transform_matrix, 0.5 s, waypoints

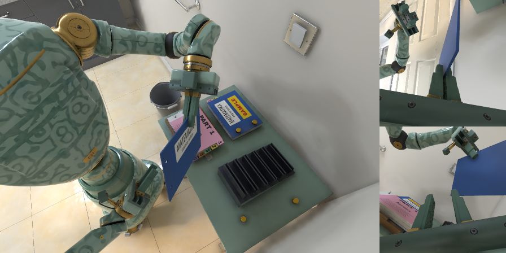R 395 52 174, 20 90 38, 57 -43 70, 30. L 474 169 344, 22 -79 -57, 98 17 13, 2. Base. Camera 637 -45 750, -32 42 -85, 87 49 -8
right matrix: -0.799 0.567 0.203 0.395 -0.075 -0.429 0.900 0.052 0.597 0.704 0.385 0.174; gripper: 0.030
left matrix: 0.001 0.976 0.217 0.474 0.589 0.174 -0.789 0.169 -0.808 0.128 -0.575 0.344; gripper: 0.002
base: 0.000 0.000 0.000

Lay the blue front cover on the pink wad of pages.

right matrix: -0.611 0.788 0.080 0.375 -0.420 -0.408 0.811 0.006 0.671 0.462 0.580 0.196
left matrix: 0.412 0.904 -0.116 0.366 0.339 -0.270 -0.901 0.096 -0.846 0.332 -0.417 0.350; gripper: 0.000
